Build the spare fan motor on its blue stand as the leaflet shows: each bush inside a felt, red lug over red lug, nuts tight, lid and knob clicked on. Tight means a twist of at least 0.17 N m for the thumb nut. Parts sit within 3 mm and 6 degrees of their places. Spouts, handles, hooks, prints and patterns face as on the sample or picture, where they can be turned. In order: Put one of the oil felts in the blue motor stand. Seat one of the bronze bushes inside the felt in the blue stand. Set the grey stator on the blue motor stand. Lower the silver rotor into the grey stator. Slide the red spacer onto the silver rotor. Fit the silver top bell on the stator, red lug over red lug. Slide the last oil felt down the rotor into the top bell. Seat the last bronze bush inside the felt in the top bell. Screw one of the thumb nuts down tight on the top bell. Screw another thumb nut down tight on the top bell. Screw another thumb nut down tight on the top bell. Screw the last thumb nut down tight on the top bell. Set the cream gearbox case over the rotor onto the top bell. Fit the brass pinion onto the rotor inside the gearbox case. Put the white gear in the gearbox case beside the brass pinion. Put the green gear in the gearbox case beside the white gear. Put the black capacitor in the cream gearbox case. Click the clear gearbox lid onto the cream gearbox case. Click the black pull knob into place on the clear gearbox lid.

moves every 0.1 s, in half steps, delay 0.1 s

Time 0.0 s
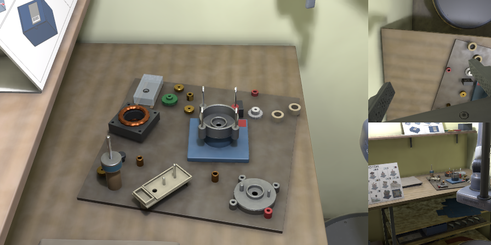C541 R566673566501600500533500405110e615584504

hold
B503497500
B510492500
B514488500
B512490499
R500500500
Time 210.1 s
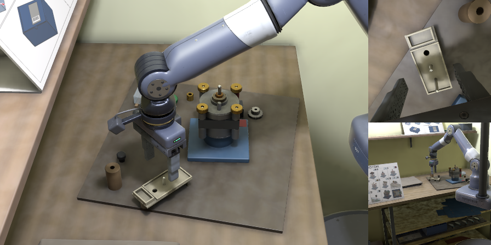C541 R486714462500600501435500576068e557611475

R500536502498496500500
R502546502
R502550502500498500500
R500544502
R500534502
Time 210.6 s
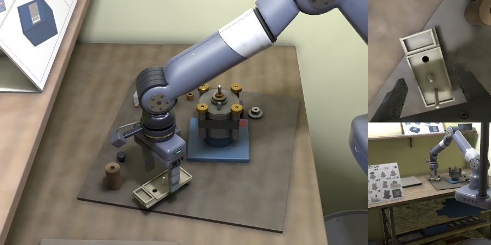C541 R486724462501600500434500575068e553616475

R502524502
hold
R502502500
hold
R502498502500500500460
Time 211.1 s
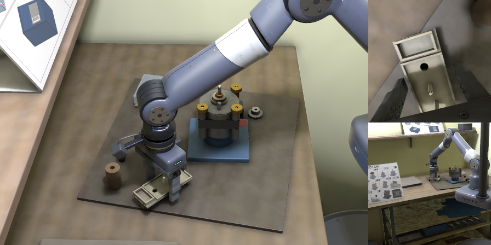C541 R486730462501600500434500575068e551618475

R502498502500500500460
R502498502500500500460
R500498500500500500460
R500498500500500500490
R502498502500500500490
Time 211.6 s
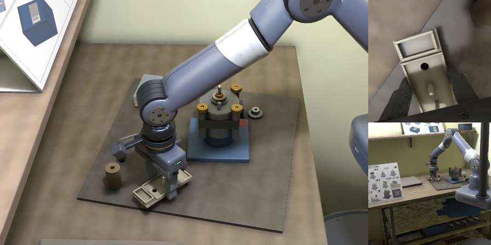C541 R486730462501600501434500575051e551619475

R502498502500500500490
hold
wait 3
R502482502
R504460506500498500500
R513434517500492500500
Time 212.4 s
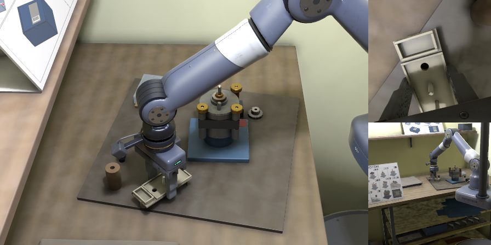C541 R486729462501600501434500575051e552618475

R525414532500484500500
R532400546500478500500
R536394551500474500500
R541398557500474498500
R543402559500472498500
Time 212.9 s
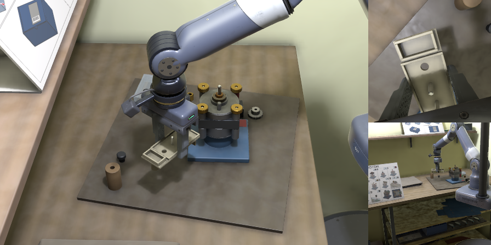C541 R492706471500600501422500563051e565603481

R546418566500468500500
R548438568500466500500
R543458563500470500500
R539476555502474500500
R543488563502468500500
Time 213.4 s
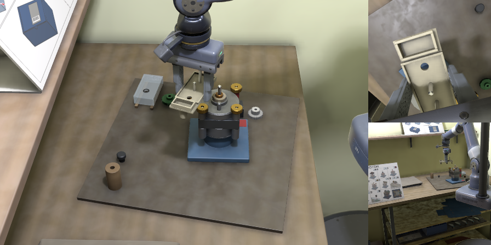C541 R504686488500600500408500539051e581592488

R550498572500464500500
R548512570500466498500
R541522561500470498500
R527528540502480500500
R514528519502490500500
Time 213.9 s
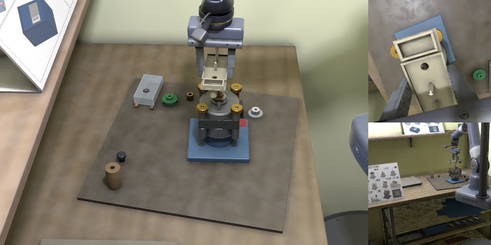C541 R516687506501600500400501509051e589588494

R504516506
R500504502
hold
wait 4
R500500498
hold
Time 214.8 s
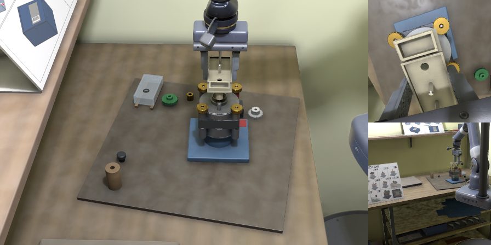C541 R517691508501600501400501505051e588589495

hold
hold
R502502502
R502506502
R502510500
R502510500
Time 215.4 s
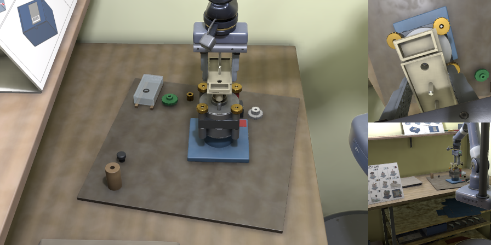C541 R517693508501600501400501505051e588589495

R502510500500500502500
R502510502
R500510502
R500510500
R500510500
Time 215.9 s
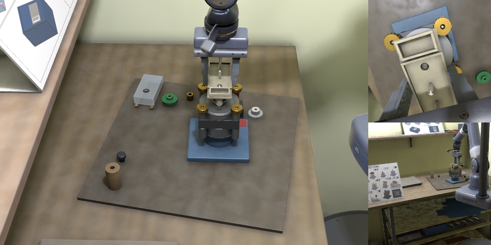C541 R517696508500600500400500505051e587589495

R502512500500500500500
R502514500
R502516500
R502518500
R502518500
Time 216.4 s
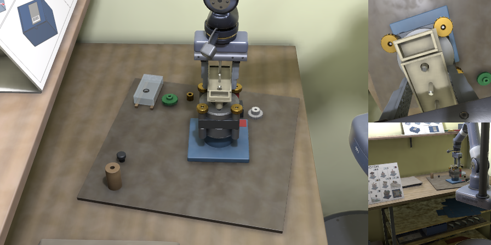C541 R517698508500600500400500505051e586590495

R502516500
R502514500
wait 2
R502504500
R502500500500500500513
hold
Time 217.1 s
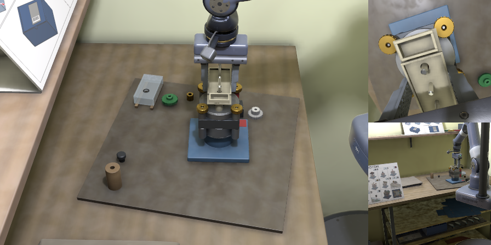C541 R517699508500600501400500505051e585590496

hold
hold
R500496500
R500480500
R500462502
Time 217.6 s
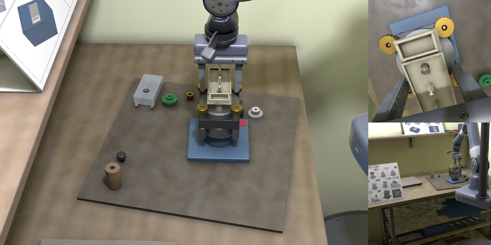C541 R518699508500600501400500505064e585590495

R499444508
R495434514500500500466
R492448523
R487470531500502500500
R480488546
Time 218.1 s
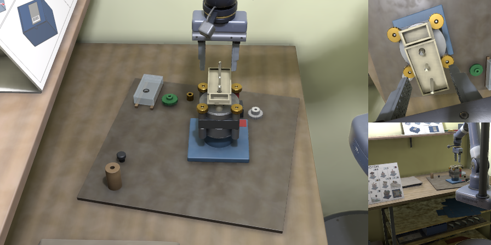C541 R516686511500600501400500505052e590588495

R473496560500502500500
R475504558500504500500
R476512550
R475530556500502500500
R469550567500504500500
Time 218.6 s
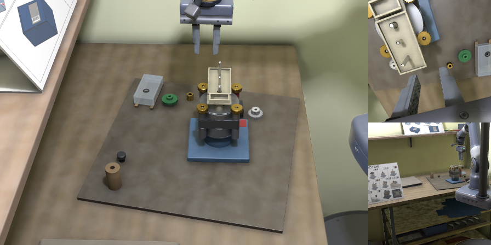C541 R510685525500600500400500508030e583592501

R466566575
R466576573502504500500
R478592550
R490606521
R497602506500500502500
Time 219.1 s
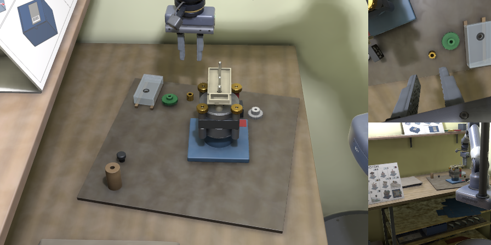C541 R501705542501600500401501511030e569604513

R500590500
R502566500
R502542498
R502518498
hold
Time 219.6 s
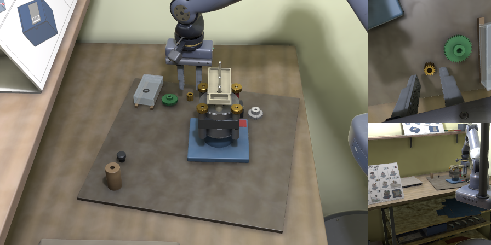C541 R501726543501600500401501511030e561613517

hold
hold
hold
R500510500
R500522500
R500528500
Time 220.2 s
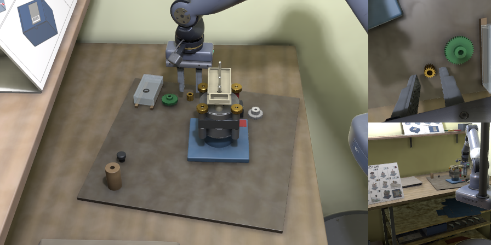C541 R501728543500600500401500511030e560614517

R502524500
R502512500
R502502500
R500500500500500500470
hold
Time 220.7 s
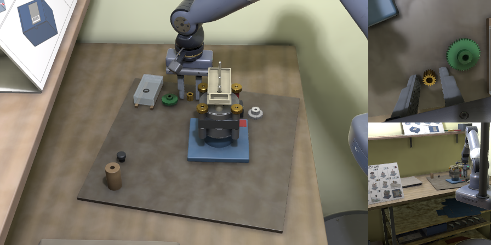C541 R501733543501600500401500511030e558616518

hold
hold
hold
hold
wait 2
R502480498
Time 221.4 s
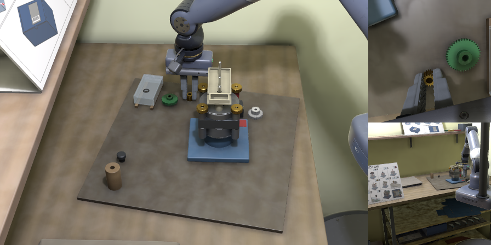C541 R501733543501600500401501511013e558616518

R504458496
R509430483
R514406471500498500500
R519390462
R522384456
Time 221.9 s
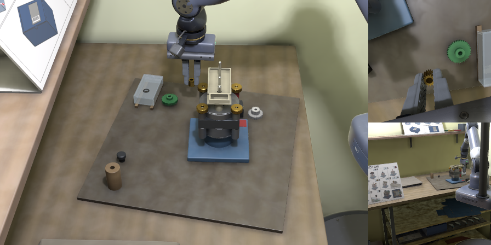C541 R503716539500600500400500510013e564608514

R524382450500498500500
R526386446
R529402437500496498500
R532422431
R532450427498496500500
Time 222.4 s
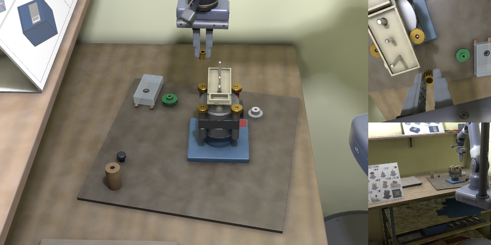C541 R509687524500600501400500507013e581593502

R530480431
R527510440500498498500
R522528448500498498500
R515530461
R512524473
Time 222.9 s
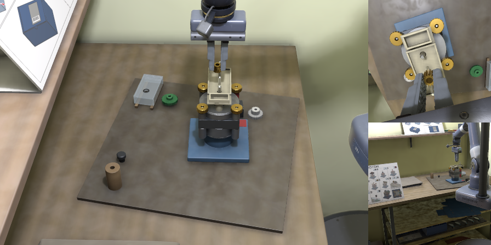C541 R517687506501600501400501505013e590588494

R507512487
hold
hold
R500500500
R500500494500498500500
R499502490
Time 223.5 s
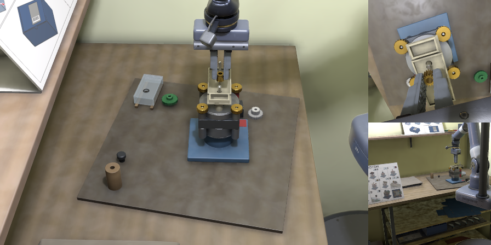C541 R517689505501600500400501505013e590588493

R499504492
R500506496
R500506500
R502508502
R502510502
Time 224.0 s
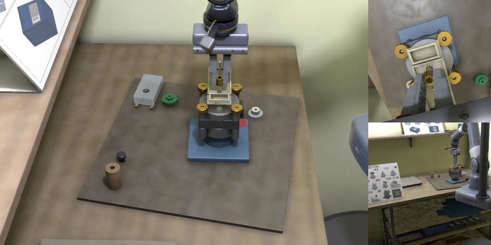C541 R517690503501600501400501504013e589588493

R500512500
R500512500
R502510500
R502514500
R502516500
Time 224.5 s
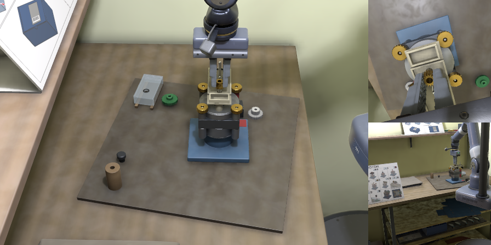C541 R517693503501600501400501504013e588589493

R502518500500500500500
R500518500
R500518500
R502520502
R502516502
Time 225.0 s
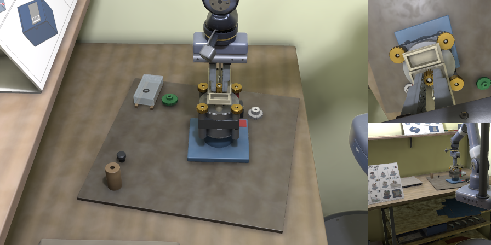C541 R517695503500600501400500504013e587589493

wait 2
R502508500
R502500500500500500510
R502500500500500500509
R502498502
hold
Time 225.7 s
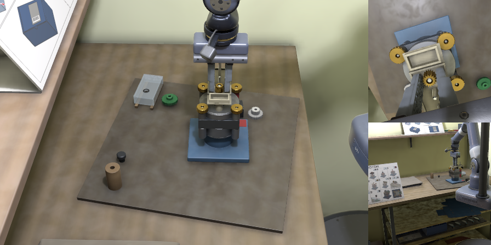C541 R517695503500600500400500504022e587589493

R500496500
R500484500
R502470502500496500500
R511468509500482500500
R517476517500464500512
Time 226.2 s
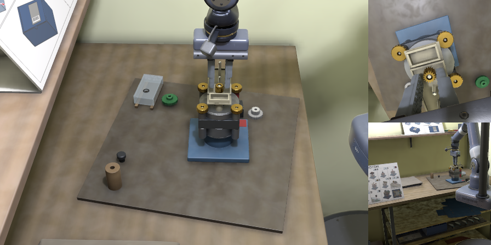C541 R517692503500600500400500503022e589588493

R528488528500440500500
R537498535500420500500
R541502541500408500500
R544506543502402500500
R544512543502402500500
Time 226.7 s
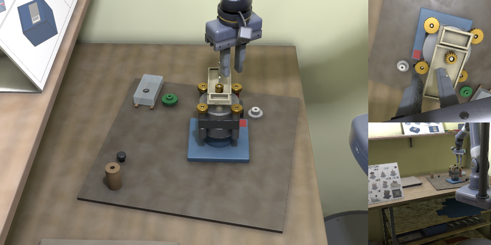C541 R525689511500600500416500446022e596586495

R544516543500402498500
R544518543500402498500
R541518541502408500500
R537520535502418500500
R528524528500434500500
